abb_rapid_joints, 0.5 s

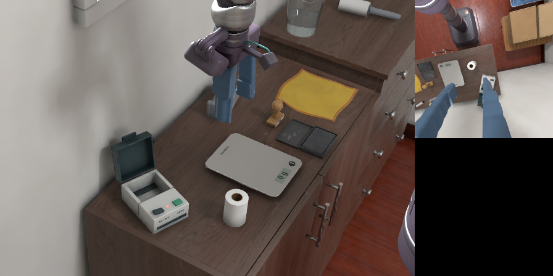R joints -35 12 8 18 -14 23 33, 524 242 388, 0 -1 -100, 4 100 -1, 73. Torso joints 372. Camera 39 1226 1257, 35 -67 -65, -86 -51 6
MoveAbsJ [-35.2,12.1,7.7,18.4,-13.6,23.3,33.2], vmax, fine, tool0;
g_MoveTo 73.1;
Set_torso [372.4];

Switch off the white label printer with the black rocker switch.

MoveAbsJ [-35.6,18.8,6.8,14.0,-11.1,23.4,40.3], vmax, fine, tool0;
g_MoveTo 71.5;
